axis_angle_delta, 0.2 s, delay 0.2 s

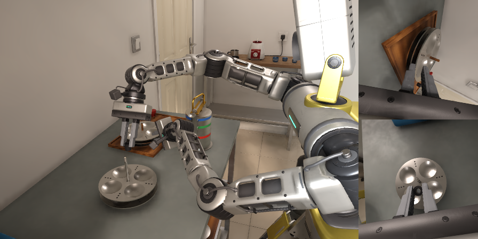R 571 -15 175, 7 50 -86, 99 -14 0, 17. L 543 -244 72, 61 -62 -50, 36 -35 86, 14. Base. Camera 302 654 581, 15 -89 -43, -99 -15 -2

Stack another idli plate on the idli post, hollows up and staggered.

right position: 0.1 1.7 -0.2; gripper: 0.0
left position: 0.8 -0.9 -0.9
base: 0.0 0.0 0.0
